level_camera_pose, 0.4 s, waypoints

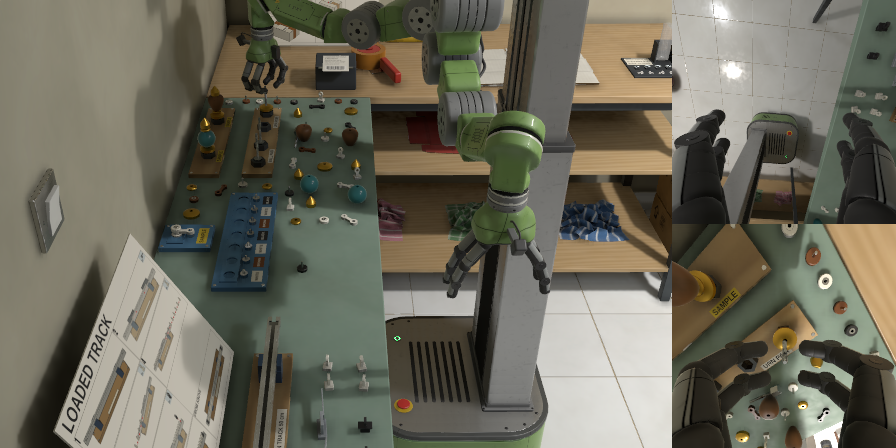R -197 927 2044, 0 100 1, 60 0 80, 30, tips 19 -23 130, 18 23 130, -18 22 131, -18 -22 131. L 252 806 1037, 0 100 0, -100 0 -7, 126, tips 18 74 147, 18 -74 147, -18 -74 147, -18 74 147. Base. Camera 1016, 0 56 83, 100 1 0
R451732761500600501560500580030t500500500i500500500m500500500r500500500 L563702509500600500400500493126t500500500i500500500m500500500r500500500 B500500500

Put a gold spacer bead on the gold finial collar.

R451726751500600500588500547030t500501499i500499500 L563702509499600500400499495126
